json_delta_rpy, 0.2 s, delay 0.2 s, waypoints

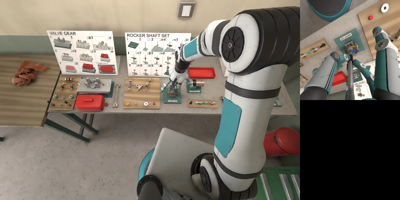R 487 233 970, 0 0 -100, 86 50 0, 12, tips 0 -13 146, 90 -29 145, 9 12 146, -9 11 146, -98 -32 142. Base. Camera 0 211 1705, 41 16 -90, 36 -93 0

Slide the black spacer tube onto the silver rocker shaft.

{"arm": {"position": {"x": 0.6, "y": 0.5, "z": 23.5}, "grip": 0.09, "thumb": {"thumb_x": 0.0, "thumb_y": -0.9, "thumb_z": -0.2}, "index": {"index_x": -0.3, "index_y": 0.2, "index_z": 0.2}, "middle": {"middle_x": 1.3, "middle_y": 1.7, "middle_z": 0.2}, "ring": {"ring_x": -0.8, "ring_y": 1.7, "ring_z": 0.0}, "little": {"little_x": -0.1, "little_y": 0.1, "little_z": 0.4}}}
